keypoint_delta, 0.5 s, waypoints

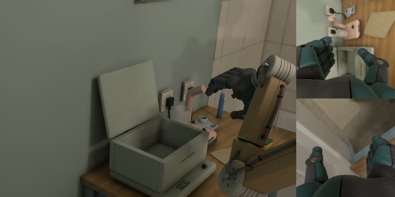R 845 609 1367, 1 100 -1, -99 0 -16, 156, tips 0 -96 181, 43 93 184, 14 93 184, -14 93 184, -43 93 184. L 307 447 1206, -30 63 71, 54 73 -42, 83, tips 0 56 181, 43 -53 184, 14 -53 184, -14 -53 184, -43 -53 184. Camera 1500, 3 36 93, 100 -7 0

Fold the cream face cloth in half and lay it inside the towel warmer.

R501500500499501500499500500 L591601574558526427554571488t500500500i500500500m500500500r500500500l500500500
